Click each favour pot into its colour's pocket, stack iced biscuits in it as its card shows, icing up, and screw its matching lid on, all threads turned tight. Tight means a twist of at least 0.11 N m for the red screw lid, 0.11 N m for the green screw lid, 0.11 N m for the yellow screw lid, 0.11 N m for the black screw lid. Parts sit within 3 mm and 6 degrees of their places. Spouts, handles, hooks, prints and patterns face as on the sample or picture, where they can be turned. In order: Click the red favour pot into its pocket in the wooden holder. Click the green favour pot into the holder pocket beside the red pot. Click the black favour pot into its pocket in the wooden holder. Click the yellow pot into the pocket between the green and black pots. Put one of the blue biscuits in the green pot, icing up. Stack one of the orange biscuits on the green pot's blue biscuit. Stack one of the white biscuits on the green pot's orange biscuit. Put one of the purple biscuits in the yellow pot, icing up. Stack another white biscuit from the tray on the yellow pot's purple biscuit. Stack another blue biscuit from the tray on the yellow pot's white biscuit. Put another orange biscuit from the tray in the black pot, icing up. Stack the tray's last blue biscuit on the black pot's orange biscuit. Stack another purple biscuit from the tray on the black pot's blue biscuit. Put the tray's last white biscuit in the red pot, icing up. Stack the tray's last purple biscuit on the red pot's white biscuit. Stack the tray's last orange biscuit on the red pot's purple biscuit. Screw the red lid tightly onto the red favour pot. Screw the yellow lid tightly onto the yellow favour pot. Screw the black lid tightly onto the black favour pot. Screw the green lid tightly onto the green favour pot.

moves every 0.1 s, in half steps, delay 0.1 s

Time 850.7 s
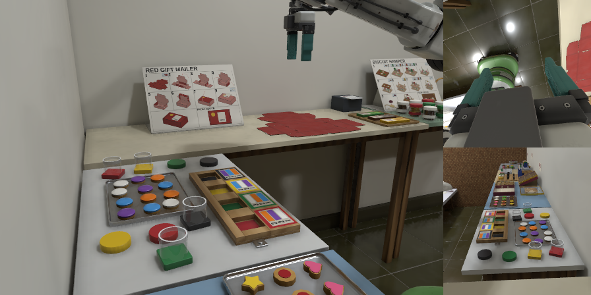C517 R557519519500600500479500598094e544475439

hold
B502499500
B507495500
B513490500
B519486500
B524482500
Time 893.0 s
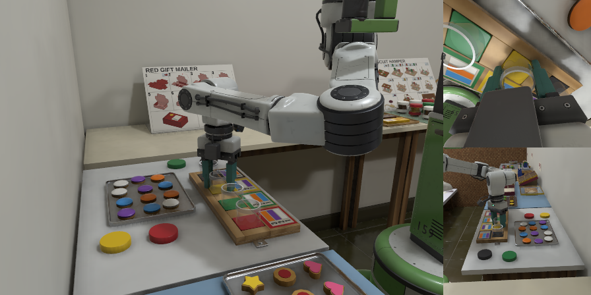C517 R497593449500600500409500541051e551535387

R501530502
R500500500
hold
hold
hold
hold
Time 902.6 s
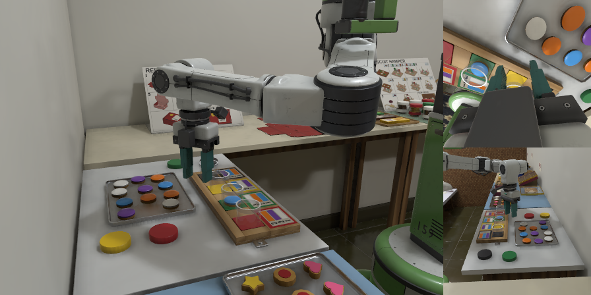C517 R483582439501600500414500551044e546528386

R435522527498506501500
R456522519501506502500
R477516510501504502500
hold
hold
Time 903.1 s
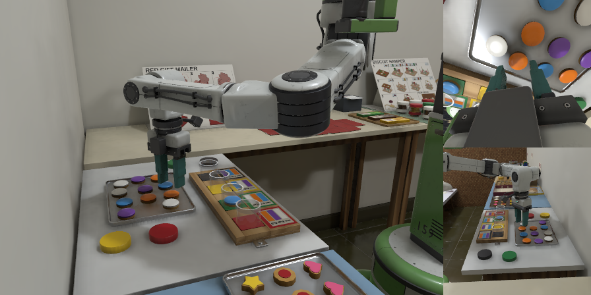C517 R468588446501600500417500556044e532530393

hold
R500514500
R500528500
R502532499
R502526499
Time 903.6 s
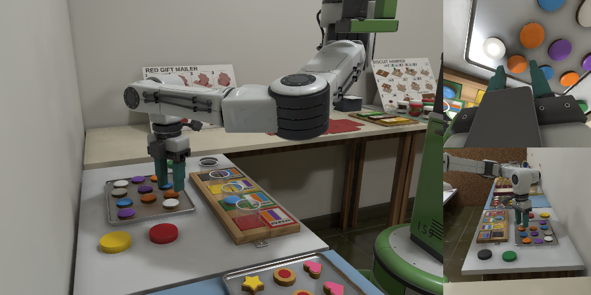C517 R468591446500600500417500556044e532532394

R500516500
hold
hold
R500498500500500500491
hold
hold
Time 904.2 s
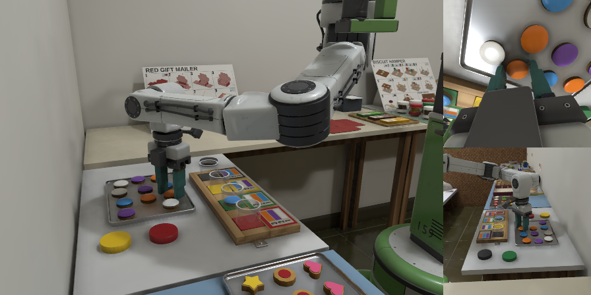C517 R468595445500600500417500556044e532534394

R501500502
R501498502
R503484500
R508470497498500501500e502480493
R524462489e517470482
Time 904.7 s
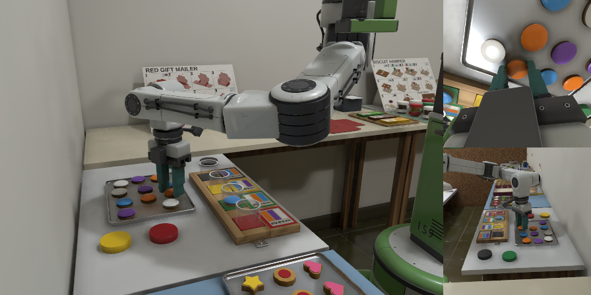C517 R468593445500600500417500556037e533533394

R543462480497500502500e536476475
R565462470495500504500e560482466
R582460465495500504500e575476463
R588458460494500502500
R588458460494500502500
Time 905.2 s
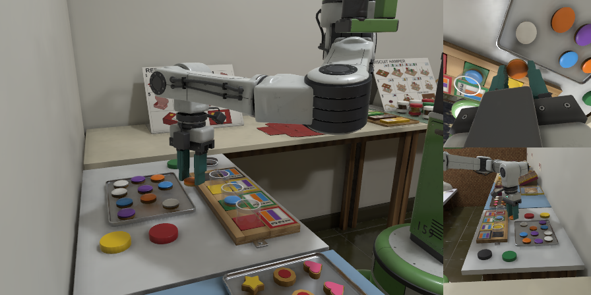C517 R484583438497600496417499556037e545527386

R579464465494500502500
R566472472
R551486478498500501500
R539500482
R529516488e536504498
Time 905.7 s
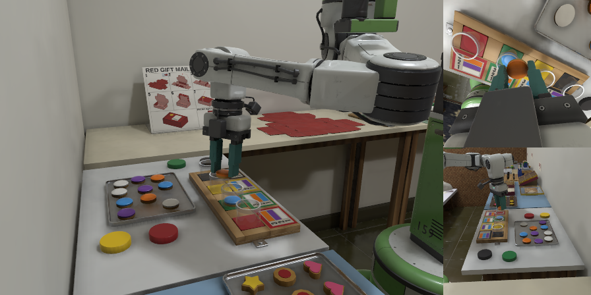C517 R502576431494600493417499556037e565522381

R520526493e523508500
R509528495e511510501
R504524499
R502514499
R500504500
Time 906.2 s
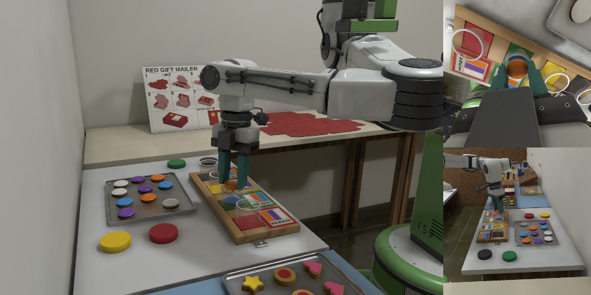C517 R505582429495600493417500556037e572524380

hold
hold
R500500500500500500507
hold
hold
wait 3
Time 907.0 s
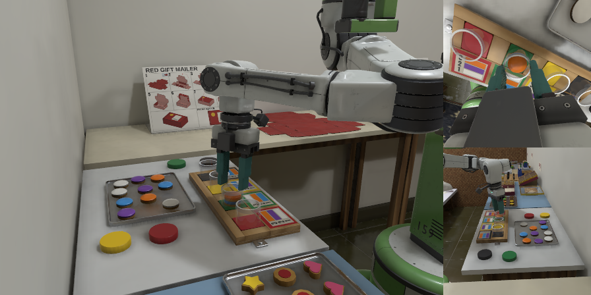C517 R505582429495600493417500556044e572525380

R500496500
R500482500
R500468500
R494464502
R487468503502500499500e480496503
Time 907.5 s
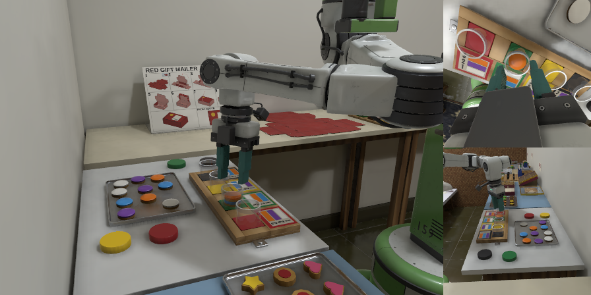C517 R505578429495600493417500556044e571523380

R474480502e471508505
R462496504503500498500e462510506
R448514507503500498500e449510509
R436526509505500496500e440514514
R422536510505500496500e429518519
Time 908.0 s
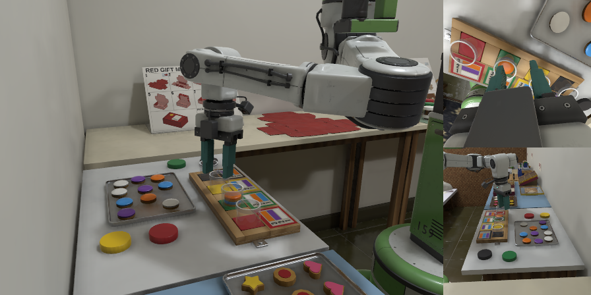C517 R495576430497600495417500556044e563524381

R413540512505500496500
R413540512506500498500
R419536509504500499500
R436526506
R458518505
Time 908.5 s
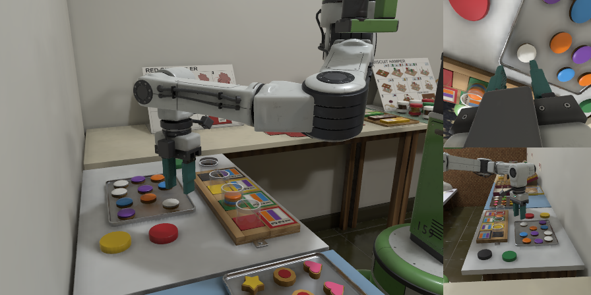C517 R473586433500600500417500556044e544529387

R480508503
R494502502500500500500
hold
hold
R500514500
R499530498e501508502
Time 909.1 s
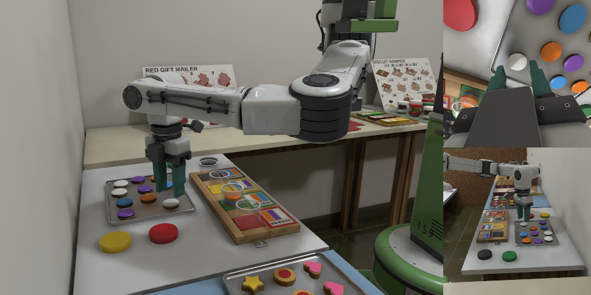C517 R469588433500600500417500556044e539531390

R500534500
R502526499
R500514500
R500504500
hold
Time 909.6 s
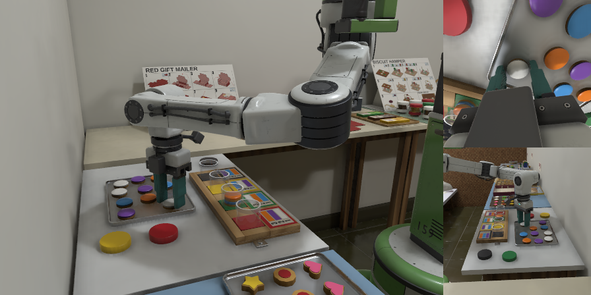C517 R469595433500600500417500556044e540534390

hold
R500500500500500500491
hold
hold
hold
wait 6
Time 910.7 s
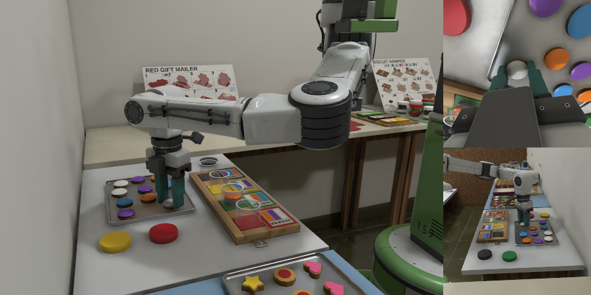C517 R469595433500600500417500556037e540534390

R503490500
R504474499
R514464499
R533460497
R558458493
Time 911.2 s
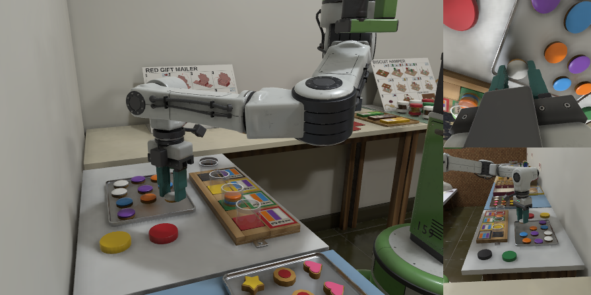C517 R472590433500600500417500556037e541532389

R577454489e565478470
R589452487e575474470
R590452489e578474473
R581458491
R565470493
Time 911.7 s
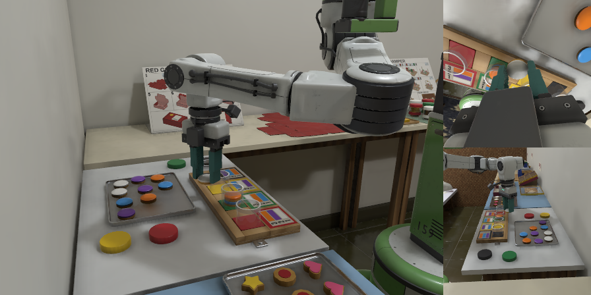C517 R493577430500600500417500556037e558526383

R549486495
R539500495
R530516497
R519528498
R510532500
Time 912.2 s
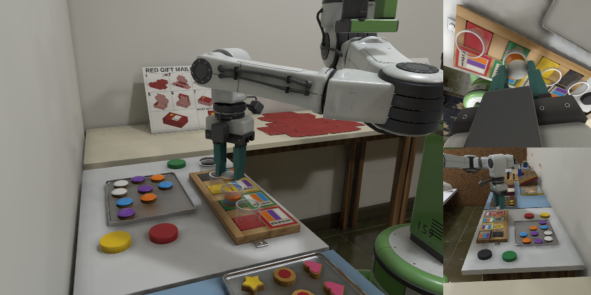C517 R504577429500600500417500556037e570526381

R504528499
R502520499
hold
hold
hold
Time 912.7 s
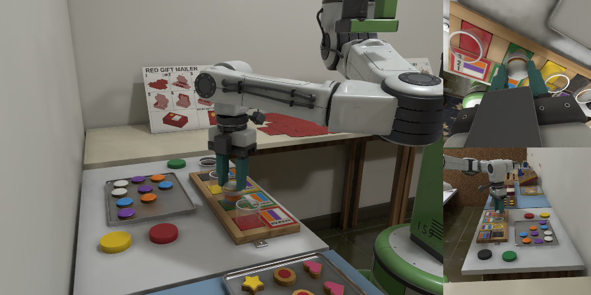C517 R505582429500600500417500556037e572530381

R500500500500500500507
hold
hold
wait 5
R500484500
R495472504
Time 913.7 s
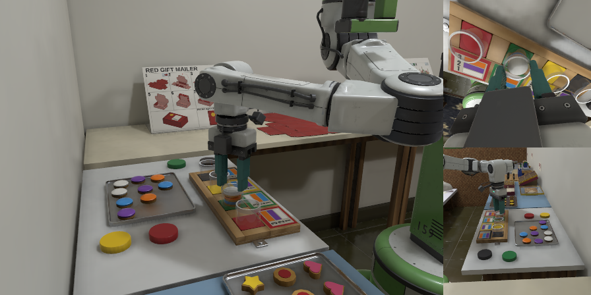C517 R505582429500600500417500556044e572530381

R480476510e475484497
R462488519e453490501
R439500529e426496509
R422508537e409502517
R412514540e403504524
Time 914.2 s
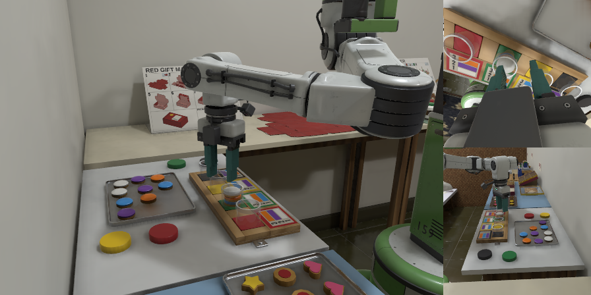C517 R497578433500600500417500556044e562527382

R409514542
R409516542
R409516542
R409516542
R412514543e423502547
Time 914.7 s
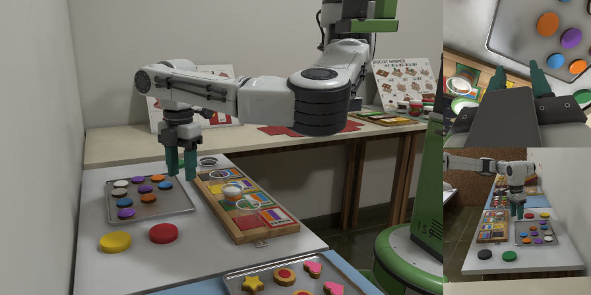C517 R473582443501600500417501556044e536529391

R416514539e428496548
R423516534500500503500e437496546
R441518525
R464516515
R485508507
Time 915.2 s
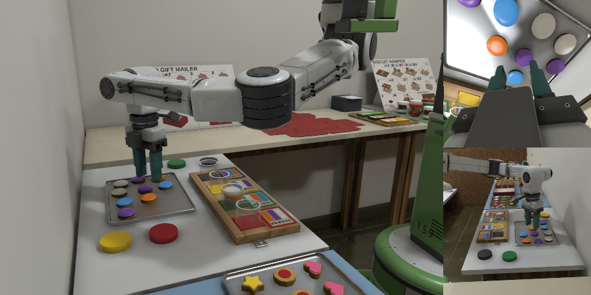C517 R452587453501600500417501556044e518529403

R495502504
hold
hold
R500514497
R500530497
